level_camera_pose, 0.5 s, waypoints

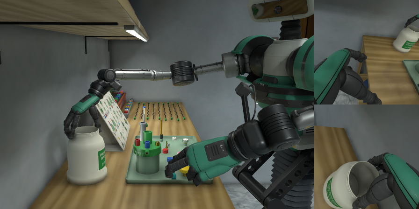R -256 303 977, 1 100 1, -77 1 -64, 95, tips 15 -8 124, 21 103 125, 4 101 126, -12 99 122, -28 99 105. L 87 267 603, -9 69 72, 98 -7 19, 96, tips 15 12 123, 23 -106 124, 6 -106 125, -10 -40 66, -21 -39 60. Base. Camera 474, 0 20 98, 100 -1 0
R436576494501600501423501436095t500500500i500500500m500500500r500500500l500500500 L522567401491569572598493519096t500500500i500500500m500500500r500500500l500500500 B500500500

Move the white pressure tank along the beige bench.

R439571492501600500423501436074t501527503i499478502m500490499r500495500l500496502 Li499500500
